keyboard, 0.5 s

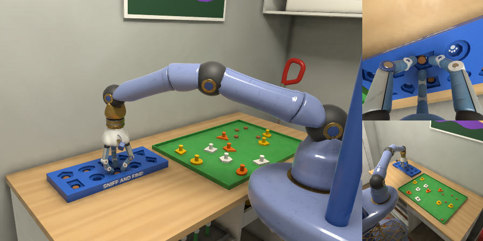R -198 511 976, 0 100 1, -99 0 13, 28, tips 0 -22 147, 19 11 147, -19 10 147. Base. Camera 553, 2 32 95, 100 -5 0

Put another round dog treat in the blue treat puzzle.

> a4 r7 s2 q5 j2 z24 thumb 0 -13 0 index 12 6 0 middle -11 8 0
